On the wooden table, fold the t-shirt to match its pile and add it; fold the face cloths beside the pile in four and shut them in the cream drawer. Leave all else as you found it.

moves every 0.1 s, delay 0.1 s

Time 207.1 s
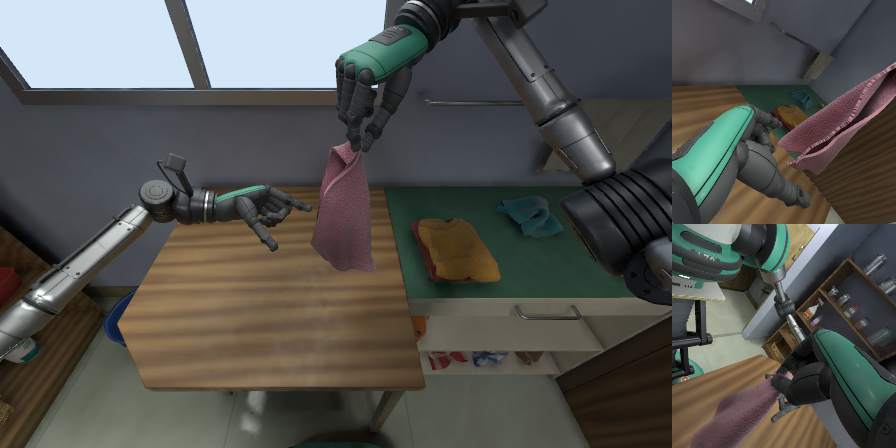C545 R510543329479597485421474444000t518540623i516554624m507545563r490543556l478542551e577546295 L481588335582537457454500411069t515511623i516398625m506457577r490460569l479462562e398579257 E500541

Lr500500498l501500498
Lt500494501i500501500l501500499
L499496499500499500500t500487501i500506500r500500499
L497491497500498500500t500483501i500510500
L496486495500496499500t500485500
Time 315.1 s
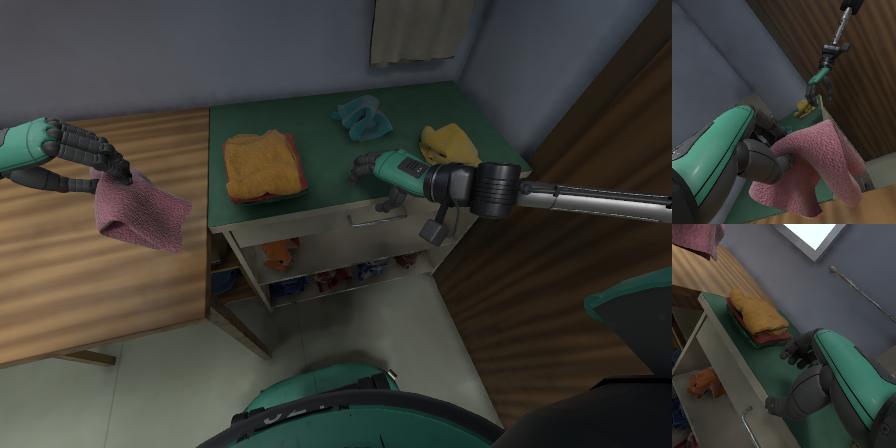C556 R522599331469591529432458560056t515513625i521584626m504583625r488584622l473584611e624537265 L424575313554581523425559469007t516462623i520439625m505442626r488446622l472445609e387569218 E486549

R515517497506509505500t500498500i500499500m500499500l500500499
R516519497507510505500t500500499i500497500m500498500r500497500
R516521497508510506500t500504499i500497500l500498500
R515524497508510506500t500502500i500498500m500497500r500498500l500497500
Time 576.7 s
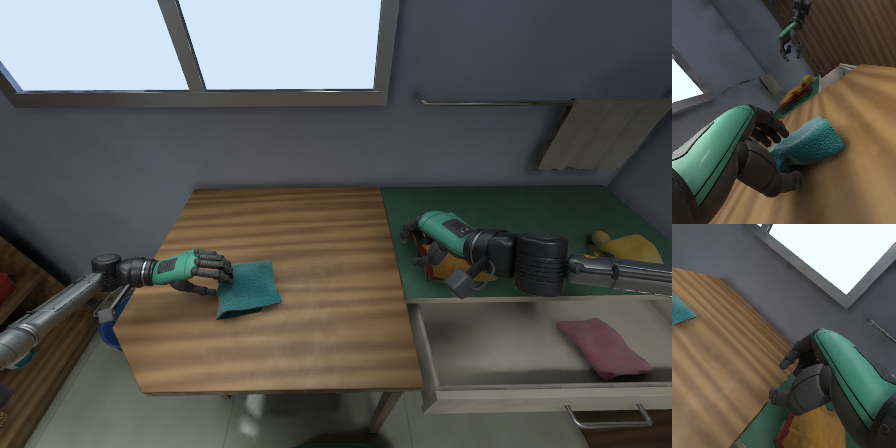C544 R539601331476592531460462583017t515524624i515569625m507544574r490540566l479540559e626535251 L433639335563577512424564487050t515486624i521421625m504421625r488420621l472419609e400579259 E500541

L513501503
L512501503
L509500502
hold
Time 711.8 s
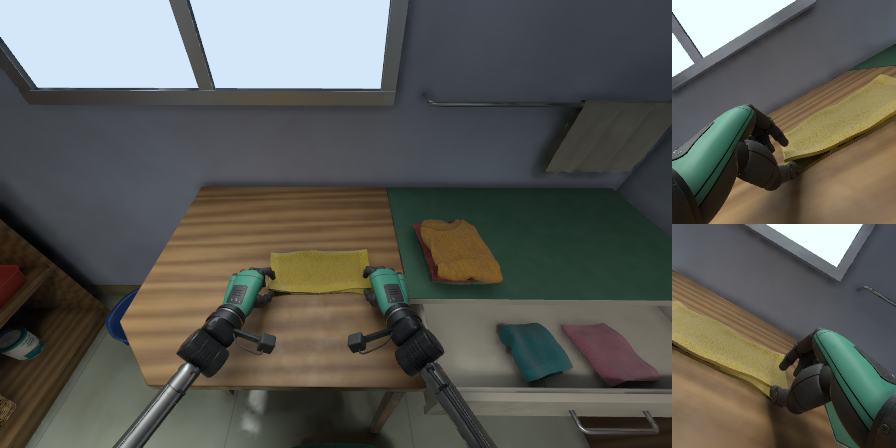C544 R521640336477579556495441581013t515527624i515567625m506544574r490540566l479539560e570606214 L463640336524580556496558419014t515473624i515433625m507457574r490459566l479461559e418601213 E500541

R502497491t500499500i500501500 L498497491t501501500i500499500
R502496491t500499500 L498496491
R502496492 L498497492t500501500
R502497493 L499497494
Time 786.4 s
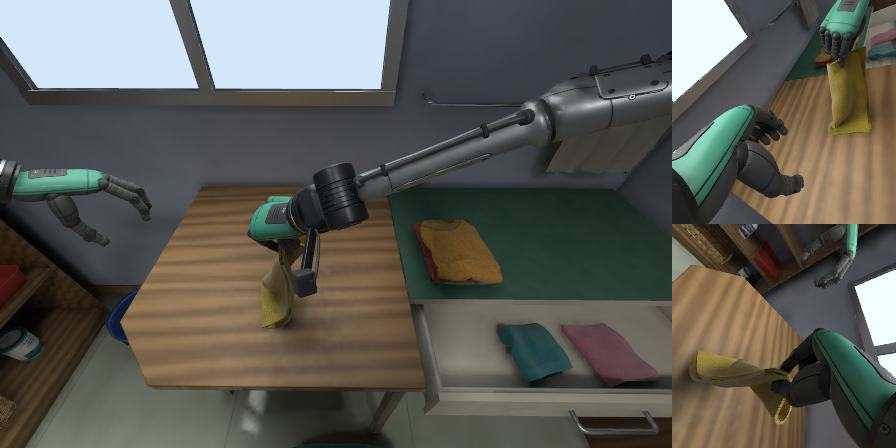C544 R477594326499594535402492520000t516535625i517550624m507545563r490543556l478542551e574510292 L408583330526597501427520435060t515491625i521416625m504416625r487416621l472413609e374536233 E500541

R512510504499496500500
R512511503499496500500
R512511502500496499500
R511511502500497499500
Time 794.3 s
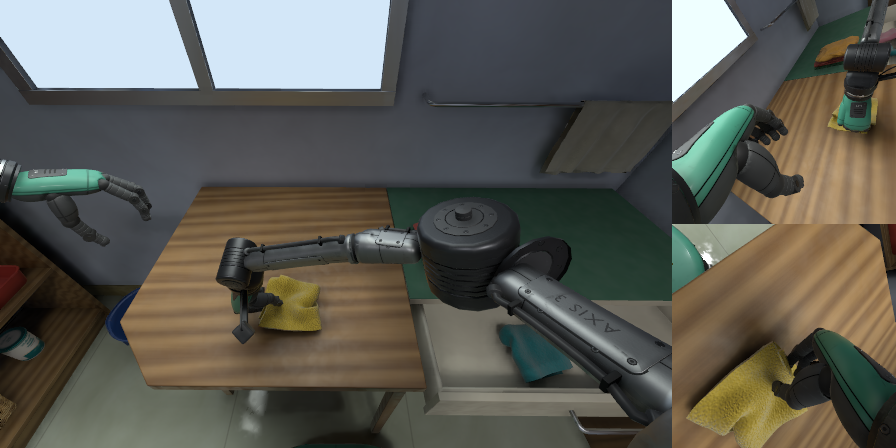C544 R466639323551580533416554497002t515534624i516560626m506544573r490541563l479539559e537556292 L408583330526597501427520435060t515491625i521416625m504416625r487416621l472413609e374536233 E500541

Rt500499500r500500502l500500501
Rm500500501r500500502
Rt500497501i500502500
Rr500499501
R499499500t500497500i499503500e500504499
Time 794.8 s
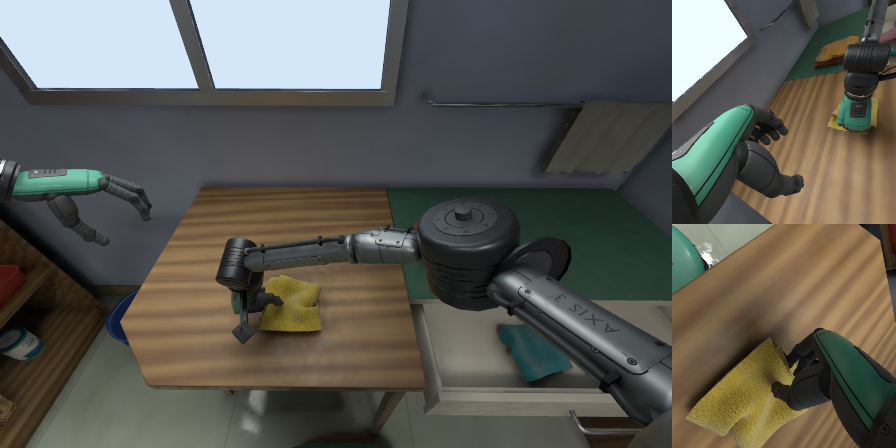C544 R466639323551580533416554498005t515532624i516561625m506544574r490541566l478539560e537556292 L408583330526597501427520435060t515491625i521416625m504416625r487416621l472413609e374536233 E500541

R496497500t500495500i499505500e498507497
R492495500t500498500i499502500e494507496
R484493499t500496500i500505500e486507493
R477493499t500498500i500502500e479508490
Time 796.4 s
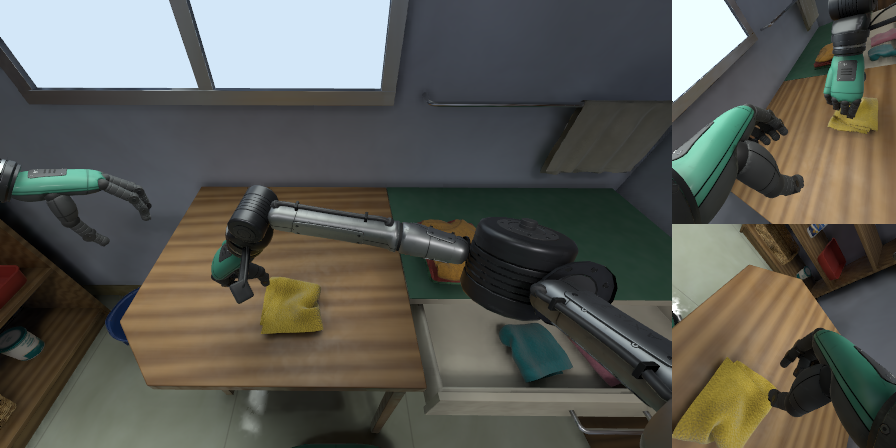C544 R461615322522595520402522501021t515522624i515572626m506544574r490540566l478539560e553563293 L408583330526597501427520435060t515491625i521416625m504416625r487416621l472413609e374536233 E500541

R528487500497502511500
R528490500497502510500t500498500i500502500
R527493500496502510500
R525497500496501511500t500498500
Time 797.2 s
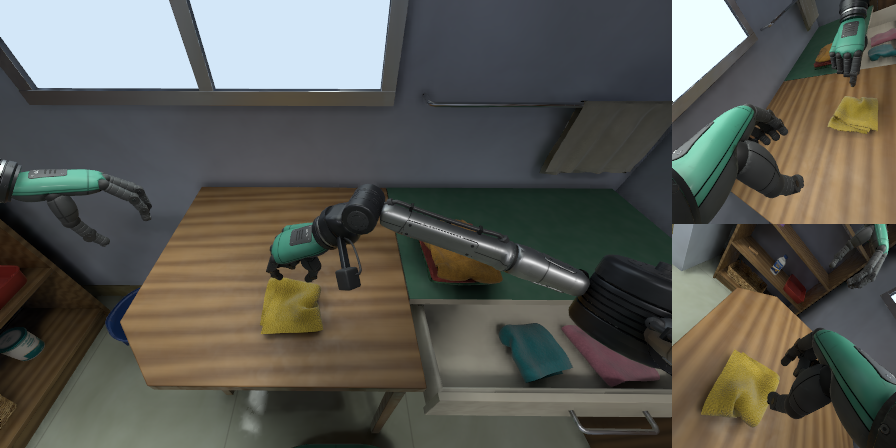C544 R482609322491599512401490503026t515519624i515575626m506544574r490540566l478539560e586569283 L408583330526597501427520435060t515491625i521416625m504416625r487416621l472413609e374536233 E500541

R525505501497499512500i500501500
R526506501497499512500t500498500i500502500
R526508502497499512500
R526510502497499512500t500498500
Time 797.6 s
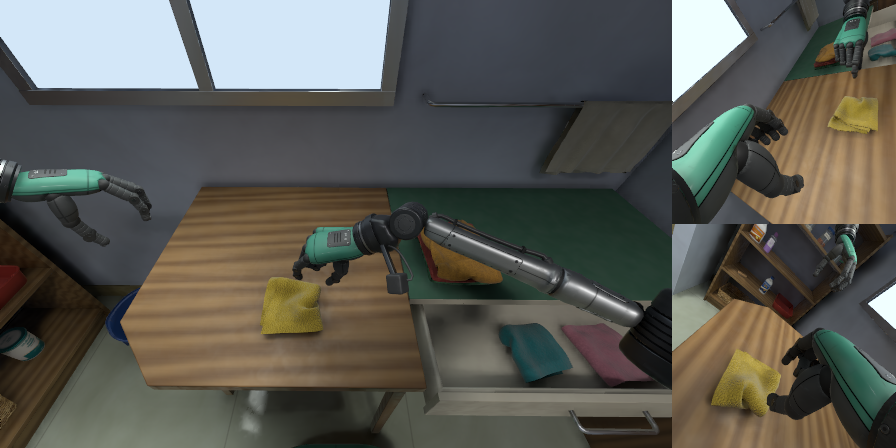C544 R493611322471595507405470503029t515517624i515578626m506544574r490540566l478539560e597572274 L408583330526597501427520435060t515491625i521416625m504416625r487416621l472413609e374536233 E500541

R526512502497499512500
R526513502497499512500i500501500e510508481
R521512502498499510500
R515509502499500507500
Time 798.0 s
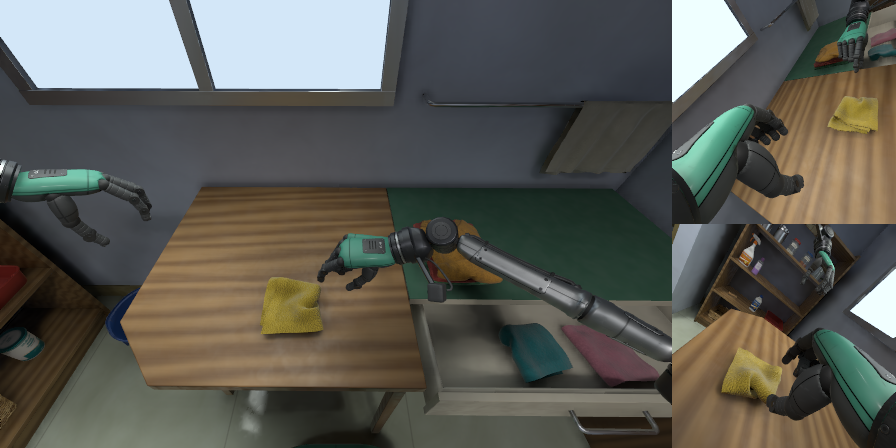C544 R504616323454589503411454503031t514515624i515579626m506544574r490540566l478539560e603576264 L408583330526597501427520435060t515491625i521416625m504416625r487416621l472413609e374536233 E500541

R508505500499500503500
R503502500
hold
hold
R497500500499503499500t500499500i500501500
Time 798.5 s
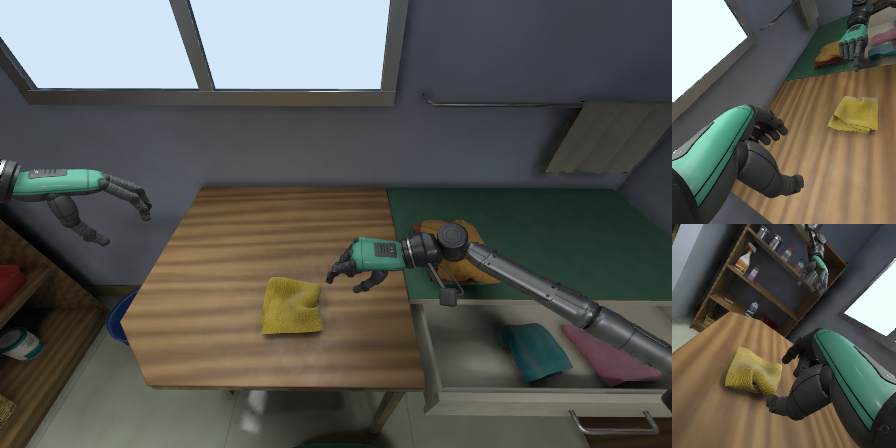C544 R507618323450587502413450503031t514515624i515579626m506544574r490540566l478539560e604578261 L408583330526597501427520435060t515491625i521416625m504416625r487416621l472413609e374536233 E500541

R494500500499508498500t500498500
R493500499498511496500i500501500
R492500499498513495500i500502500
R491501500498515495500
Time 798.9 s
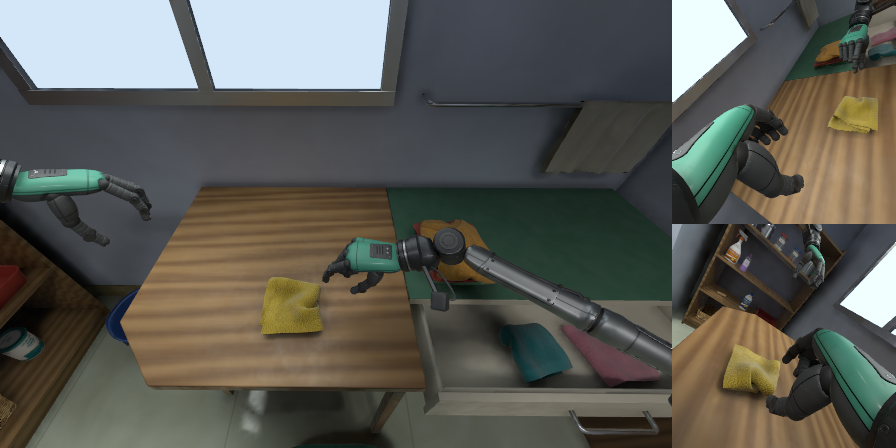C544 R505618323454588505412453513033t514514624i515580625m506544574r490540566l478539560e605577261 L408583330526597501427520435060t515491625i521416625m504416625r487416621l472413609e374536233 E500541

R490501500498515495500t501498500
R491501500498515495500
R491502499498514495500i500501500
R491503499498514496500t500499500
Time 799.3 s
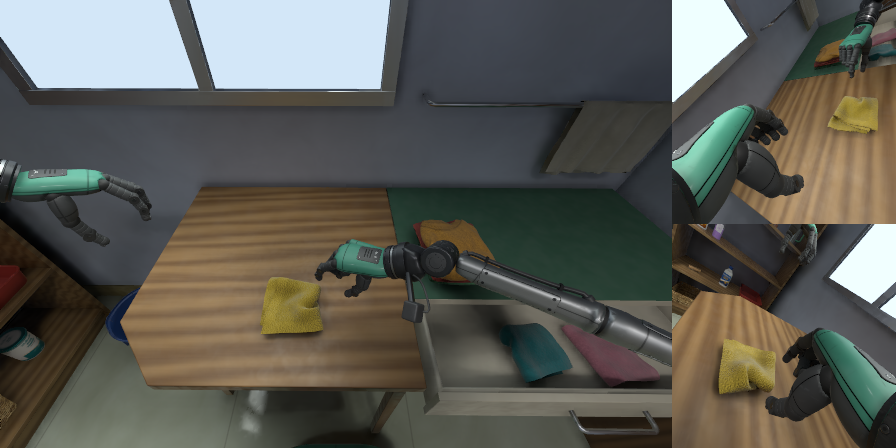C544 R501619323462592511414461534035t515512624i515581625m506544574r490540566l478539560e607573262 L408583330526597501427520435060t515491625i521416625m504416625r487416621l472413609e374536233 E500541

R491502500498515496500t500498500i501502500
R492502501498515495500
R492503501499515495500t500498500i500502500
R492504501499515495500
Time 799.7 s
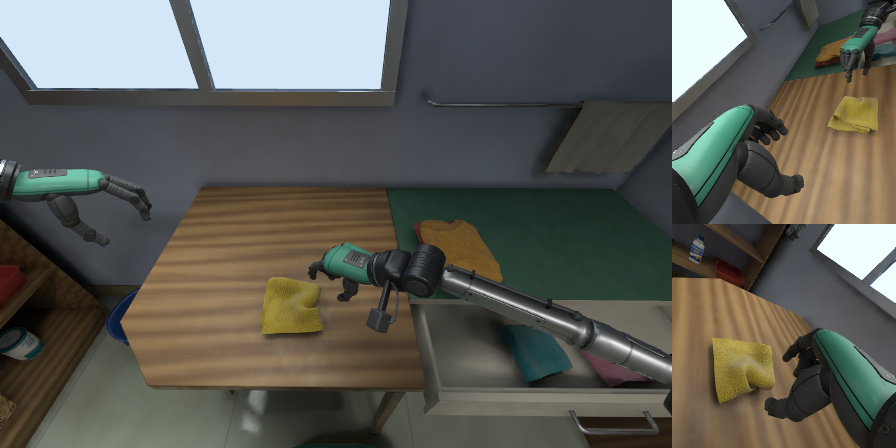C544 R498620323471595515421468552038t515510624i515583625m506544574r490540566l478539560e603579261 L408583330526597501427520435060t515491625i521416625m504416625r487416621l472413609e374536233 E500541

R492503501498515495500
R492503501497515495500t500499500i500501500
R492504501496515496500
R493504501496515497500t500499500i500501500e479513501
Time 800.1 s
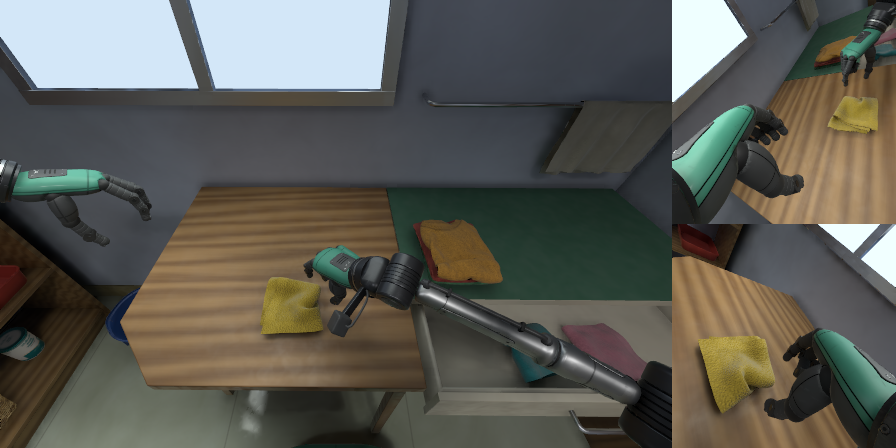C544 R495622324481597517433475570039t515509625i515584625m506544574r490540566l478539560e595587259 L408583330526597501427520435060t515491625i521416625m504416625r487416621l472413609e374536233 E500541

R493504501496515497500t500499500i500501500
R492505501495514497500i500501500
R492505501495514497500t500499500i500501500
R493505501496515497500i500501500
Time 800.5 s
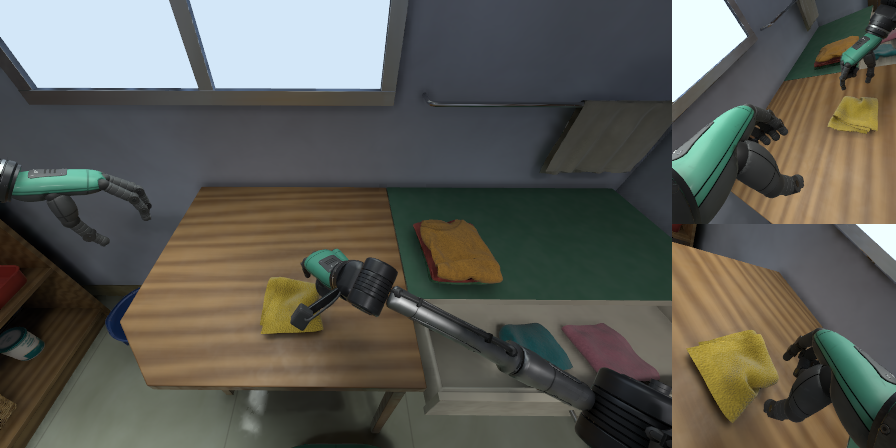C544 R492624324489598514449483584041t515508625i515585626m506544574r490540566l478539560e585593259 L408583330526597501427520435060t515491625i521416625m504416625r487416621l472413609e374536233 E500541

R493507501496515497500t500499500i500501500
R494508501495514497500t500499500i500501500
R495509501495514497500t500498500i500501500
R495510501496514497500i500501500
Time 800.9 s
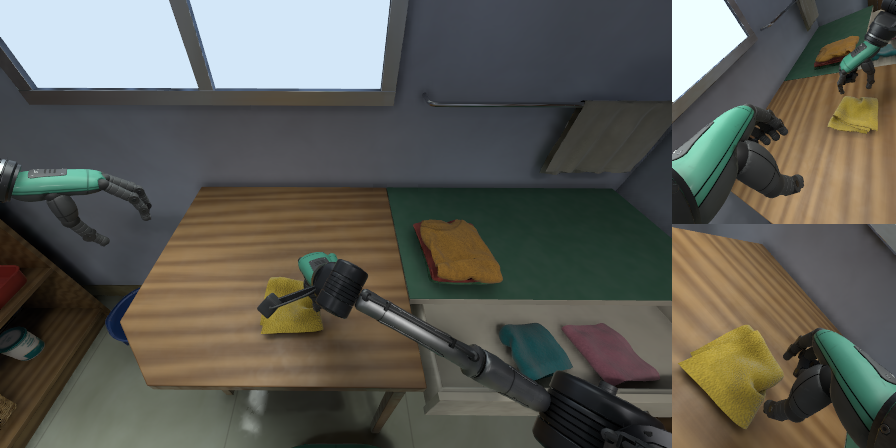C544 R489627325495600508469491595042t515508625i515586626m506544574r490540566l478539560e575597260 L408583330526597501427520435060t515491625i521416625m504416625r487416621l472413609e374536233 E500541

R496512500496512498500
R497518500497509499500
R499523500499506499500
R499522500500503499500e497502498
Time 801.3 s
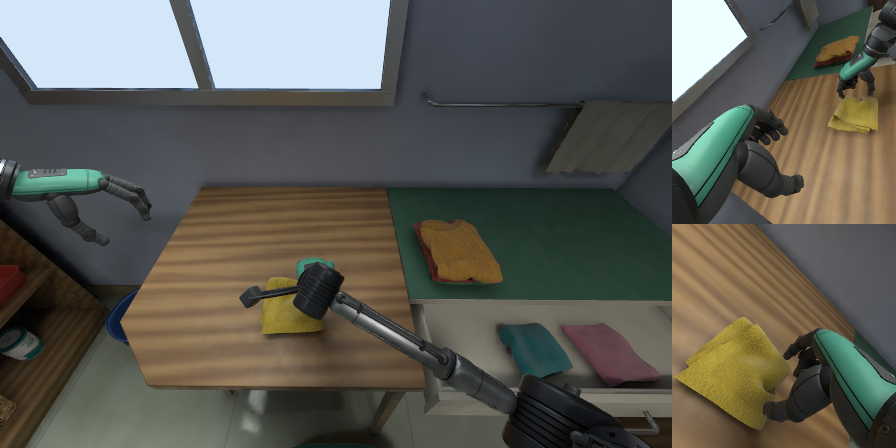C544 R488633325499600503486497599044t515506625i515587626m506544574r490540566l478539560e567599259 L408583330526597501427520435060t515491625i521416625m504416625r487416621l472413609e374536233 E500541

R500517500500502500500e499501499
R500509501
hold
R500501499
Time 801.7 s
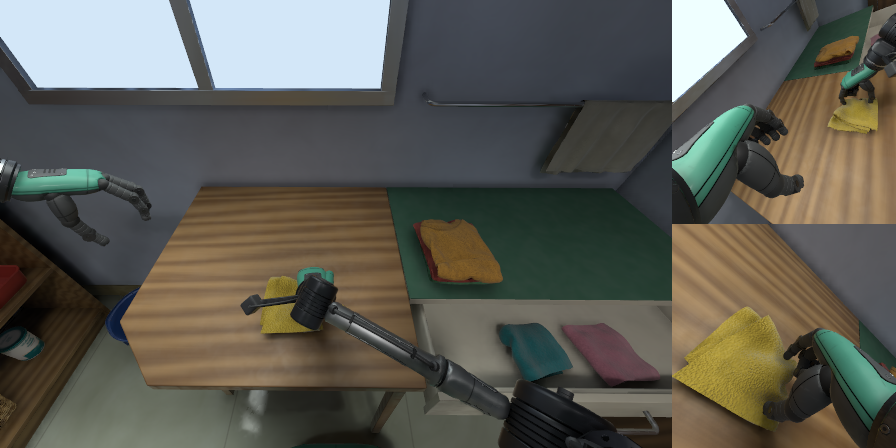C544 R487640325499600503490497599044t515506625i515587626m506544574r490540566l478539560e565599258 L408583330526597501427520435060t515491625i521416625m504416625r487416621l472413609e374536233 E500541

hold
hold
R500502500
hold
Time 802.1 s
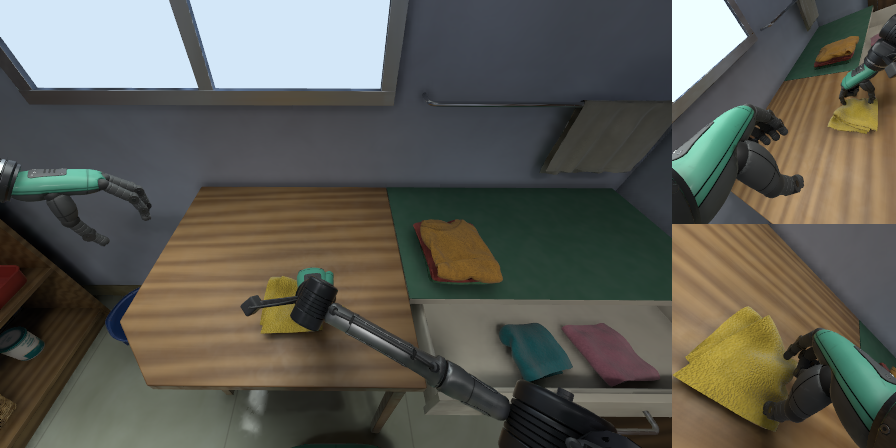C544 R487640325499600503490497599044t515506625i515587625m506544574r490540566l478539560e565599258 L408583330526597501427520435060t515491625i521416625m504416625r487416621l472413609e374536233 E500541

R500502500
R500503500i500501500
hold
L500500500
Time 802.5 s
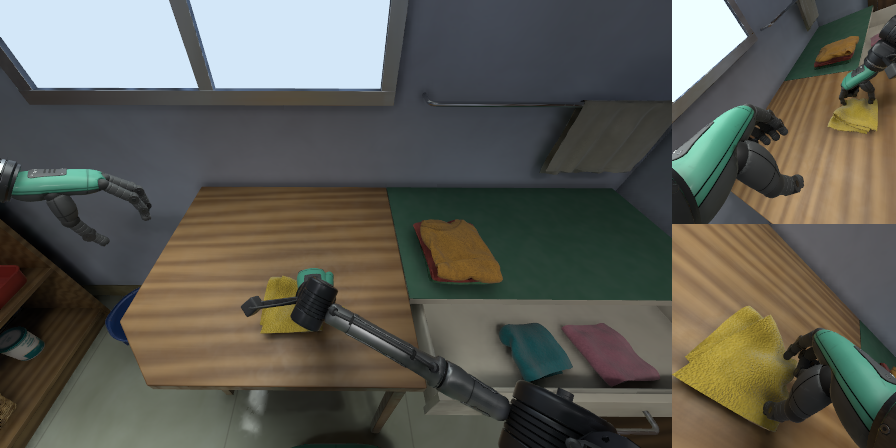C544 R487641325499600503490497599044t515506625i515587625m506544574r490540566l478539560e565599258 L408583330526597501427520435060t515491625i521416625m504416625r487416621l472413609e374536233 E500541

R501502500
R501503500
Rt500500499
R500503500
hold
R501503500t500498500i501503500
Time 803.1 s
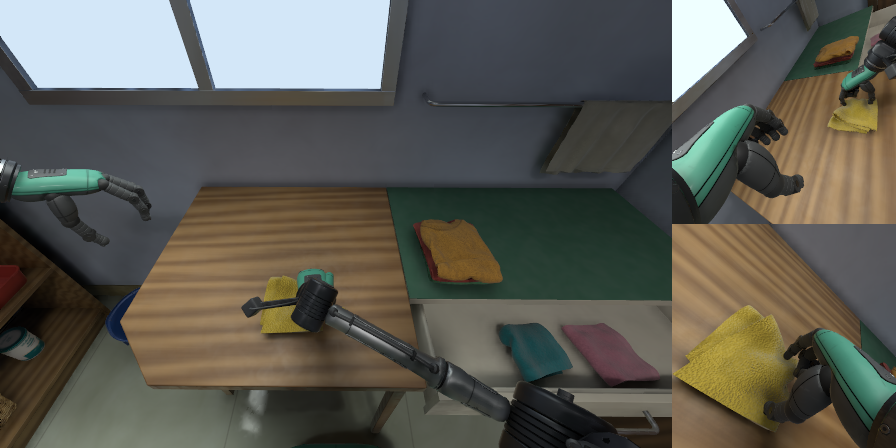C544 R487641325499600503489497599044t515506624i515587625m506544574r490540566l478539560e565599258 L408583330526597501427520435060t515491625i521416625m504416625r487416621l472413609e374536233 E500541

R501503500
hold
R500503500t500498500
Rt500496500i500503499
Rt500495500i500505499
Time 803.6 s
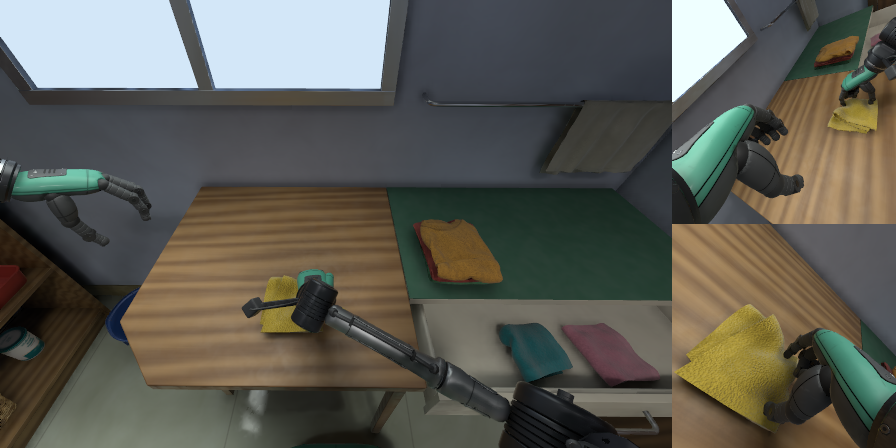C544 R487642325499600503490497599045t515506624i516589625m506544574r490540566l478539560e565600258 L408583330526597501427520435060t515491625i521416625m504416625r487416621l472413609e374536233 E500541

R501503500t500494501
Rt500495500
R500503500t500495500
Ri499501501
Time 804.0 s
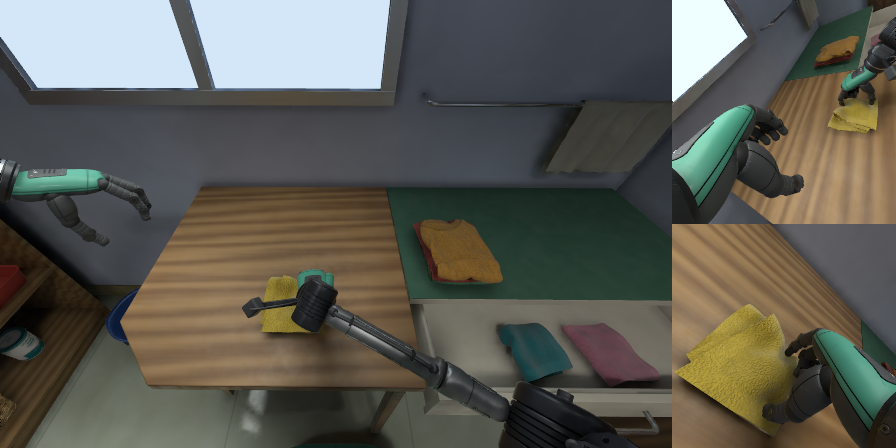C544 R487642325499600503490497599050t515503625i515593624m506544574r490540566l478539560e565600258 L408583330526597501427520435060t515491625i521416625m504416625r487416621l472413609e374536233 E500541

R501503499t500494499i499502501
Rt501494499
R501504499t501492499i501502500
Rt501492499i501502500
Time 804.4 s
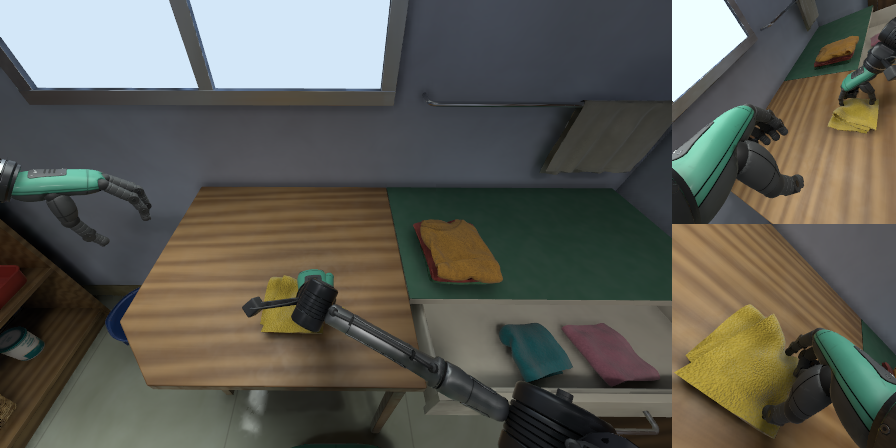C544 R487642325499600503490497599053t515501624i514596625m506544574r490540566l478539560e565599258 L408583330526597501427520435060t515491625i521416625m504416625r487416621l472413609e374536233 E500541

Rt501491499i501503500
Rt501491499i500503500
R500503499i500501500
R500503499t501497500i500499500
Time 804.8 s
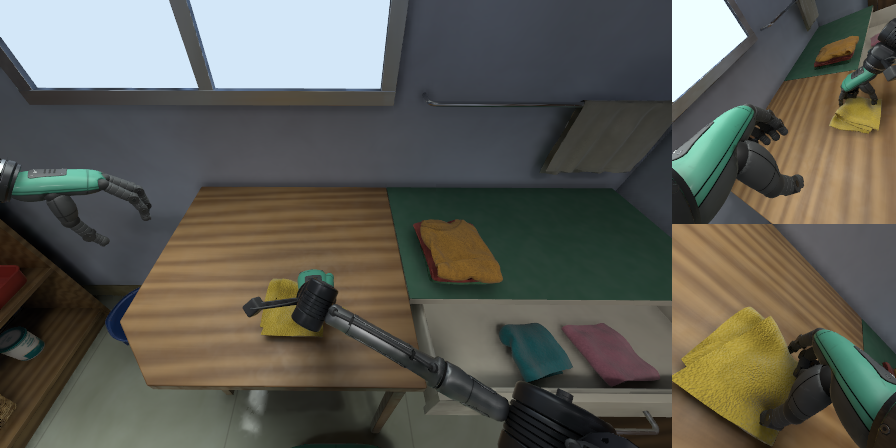C544 R487643325499600502490498599062t516494623i515599625m506544574r490540566l478539560e565600258 L408583330526597501427520435060t515491625i521416625m504416625r487416621l472413609e374536233 E500541

Rt501497500i500500501
Rt502498500
R501504499t501498500i500502500
Ri500502500
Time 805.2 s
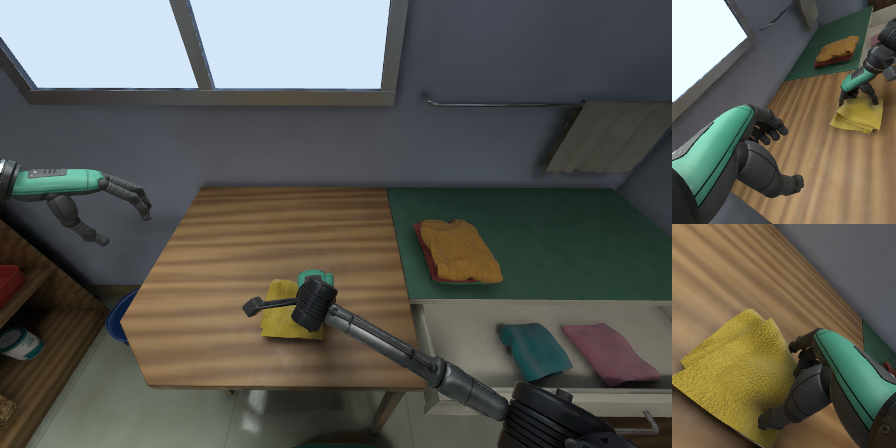C544 R487643325499600502490498599065t516492624i515600626m506544574r490540566l478539560e565600258 L408583330526597501427520435060t515491625i521416625m504416625r487416621l472413609e374536233 E500541

Rt501498499i500502499
Ri500502499
hold
R500503499t502499500
Rt502500500
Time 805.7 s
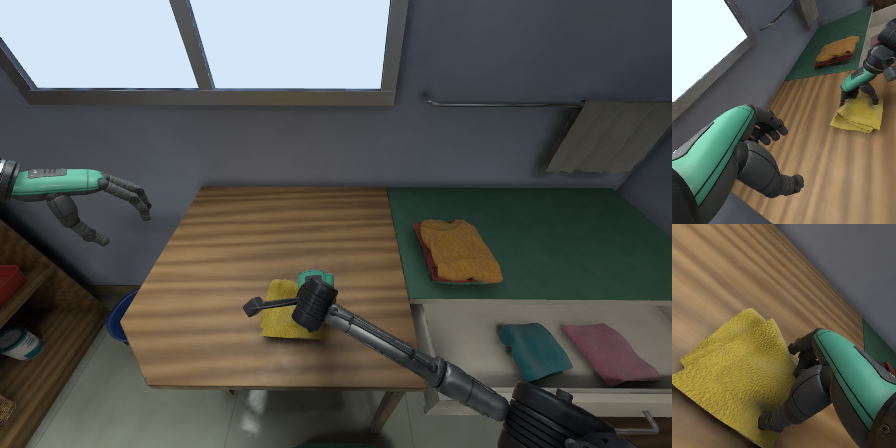C544 R487643325499600502490498599065t516491623i515599626m506544574r490540566l478539560e565600258 L408583330526597501427520435060t515491625i521416625m504416625r487416621l472413609e374536233 E500541

R500504499t503501500
Rt503502500
R500503499t503503501
hold
R500503500501501500500
hold
R500504499
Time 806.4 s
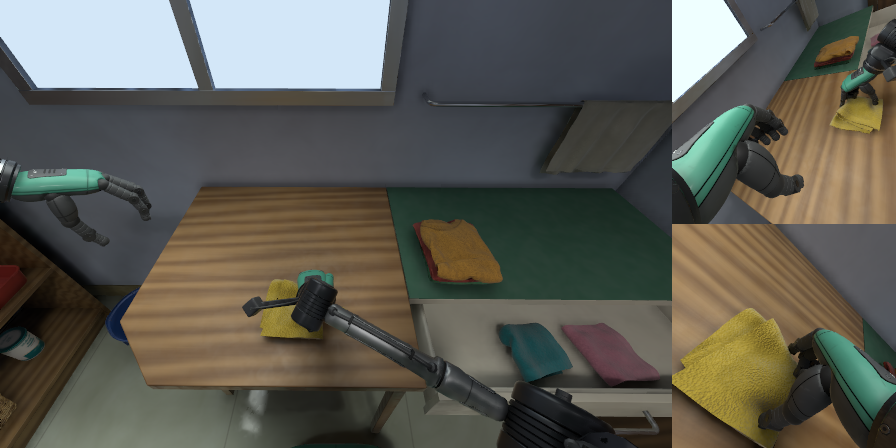C544 R487643325499600502490498599064t516492623i515599626m506544574r490540566l478539560e565600258 L408583330526597501427520435060t515491625i521416625m504416625r487416621l472413609e374536233 E500541

hold
hold
hold
R500503500
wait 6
R500504500
hold
hold
hold
R500503499
hold
Rt503502500
hold
hold
hold
hold
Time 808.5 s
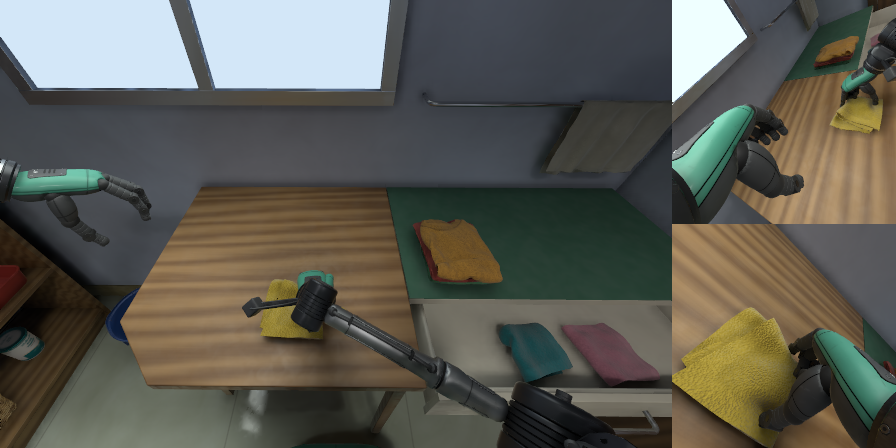C544 R487643325499600502490498599063t516493623i515599626m506544574r490540566l478539560e565600258 L408583330526597501427520435060t515491625i521416625m504416625r487416621l472413609e374536233 E500541

R500504501
hold
R500503500
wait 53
R500499500500500500500t503503501i500502499
R500493500501500500500
